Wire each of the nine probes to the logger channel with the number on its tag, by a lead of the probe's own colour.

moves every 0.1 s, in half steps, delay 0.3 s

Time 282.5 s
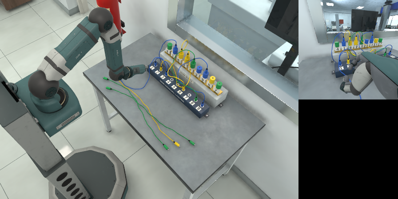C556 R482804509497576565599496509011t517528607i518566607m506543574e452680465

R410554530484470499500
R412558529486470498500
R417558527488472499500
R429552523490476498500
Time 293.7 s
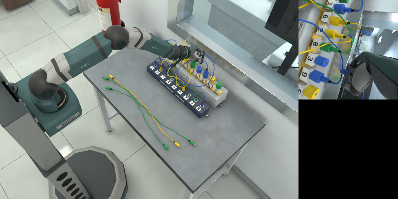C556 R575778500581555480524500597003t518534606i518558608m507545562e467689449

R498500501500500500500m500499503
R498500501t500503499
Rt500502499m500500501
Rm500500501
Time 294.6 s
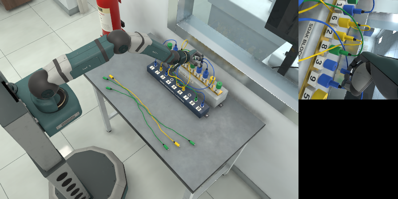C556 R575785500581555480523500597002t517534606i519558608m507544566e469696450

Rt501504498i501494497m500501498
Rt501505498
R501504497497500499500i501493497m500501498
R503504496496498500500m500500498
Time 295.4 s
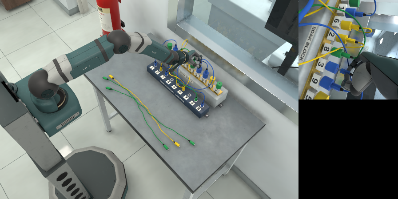C556 R574787501581555480522502598003t518534606i519557608m507545564e469696451

R504514494
R505516496i501495498m500500501
R505516496
R504514494
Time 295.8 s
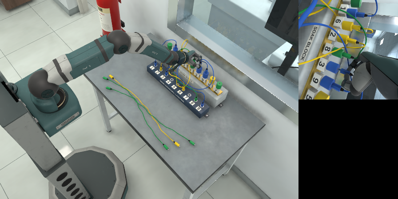C556 R573787501582554480522503598003t518534606i518558608m507545563e469696451

hold
hold
hold
hold
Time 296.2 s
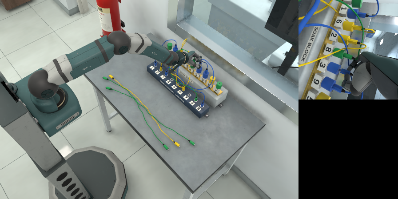C556 R573788501582554480522503598003t517534606i518558609m507545564e469697451

hold
hold
hold
R505512493498500501500t501503499m500500501
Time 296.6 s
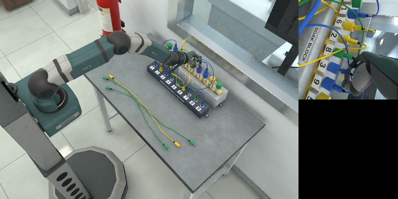C556 R573788501582554480522503598003t517534606i518558609m507545564e469697451

R505512493499502507500t502509496i502490494m500500502
R504514494500504513500t503517491i504483489
R504516494501506515500t503523486i505478484m500499500
R503518492503506514500t504523486m500500498
R502522490500504509500
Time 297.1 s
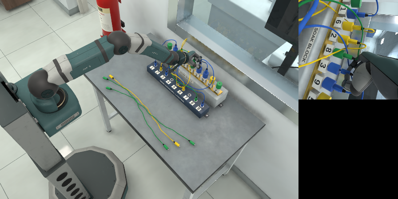C556 R573788501580557480523503597002t517534606i518558608m507545565e469697451

R499528489498502505500m500501498
R499532489
R499536489
R501534488
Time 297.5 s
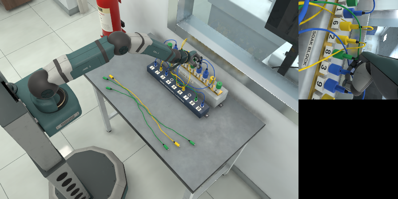C556 R573790501574563478525503597001t516535606i518558609m507545564e469698451

hold
R501530488496500502500
hold
hold
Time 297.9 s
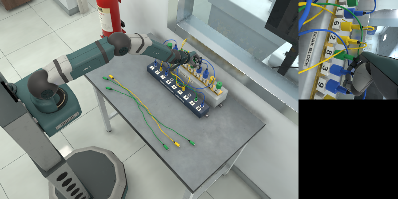C556 R573791501574564478526503597001t515536605i518558609m507545563e469699451

R502530486
R501532484
R503534483
R501536484
R502536486
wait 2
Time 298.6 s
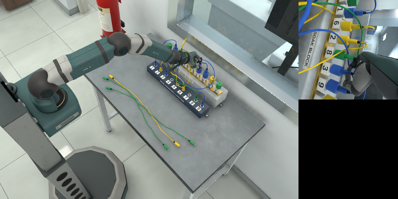C556 R573791501574563479526502596001t515536605i518558609m507545563e469699451

R502536481
R503536479495502503500
R504536476
R504534476
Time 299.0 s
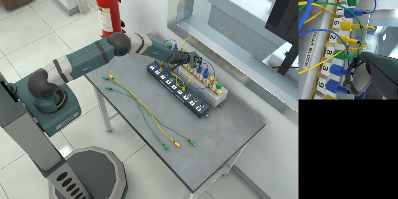C556 R573791501574563479526502596001t515536605i518558609m507545563e469699451

R502534477i505476483
hold
R503534479
hold
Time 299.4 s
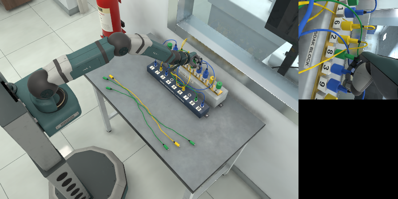C556 R573791500574564478527502596001t516536605i518559609m507545563e469699451

hold
R503518488
R502504495496498502500
R503502496496498502500t504515492i504482488m500499502
R502502495t502503498i501495495m500500506
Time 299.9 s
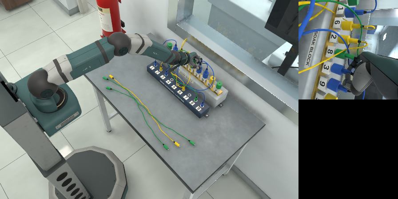C556 R573791500574563478527502596001t516537605i518560609m507545563e469699450

Rt500493500i499505498m500497509
R504504494t500492501i499507499m500499509
R503504496t500491502i499507500
Rt500496501m499501504
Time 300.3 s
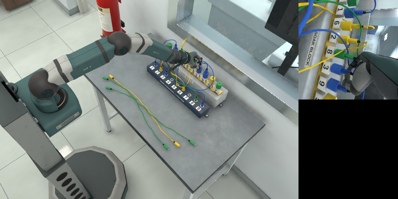C556 R573791500573564478526504596001t517536606i518560608m507544567e469698450

Rt500499500m499501503
R501502497i500502499m499501503
R486486503500498500500
R468466507500496500500i500500499m500501502
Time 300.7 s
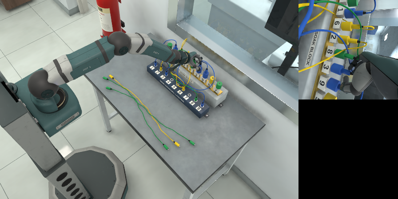C556 R573791500573564478526504596013t517527607i517567608m506543573e469698450

R452438512499494498500i500499500m500501500
R446420508500494500500i500498501m500500499
R451428477502500504500i500498501
R463448438503508505500
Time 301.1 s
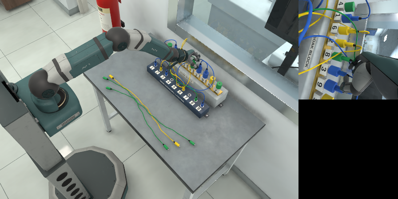C556 R568786502574564479524504597013t517528606i517569607m506544576e468693451

R480478408504514507500
R491504395504518507500
R499518389504520509500
R501520388504522509500
